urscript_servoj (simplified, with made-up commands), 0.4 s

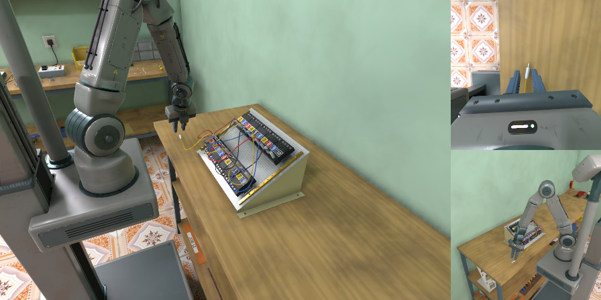R joints -26 23 6 136 59 20 -120, 342 267 50, -4 38 -92, 99 10 0, 24. Torso joints 484. Base. Camera 124 -675 564, 35 76 -55, 91 -41 1
servoj([-0.4594, 0.4007, 0.1127, 2.3769, 1.0357, 0.3551, -2.0965])
rq_move(199)
set_torso([0.484])
set_base([0.000, 0.000, 0.0000])

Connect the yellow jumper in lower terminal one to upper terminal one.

servoj([-0.4254, 0.4652, 0.1537, 2.3677, 1.0863, 0.3068, -2.1705])
set_base([0.000, 0.000, -0.0001])
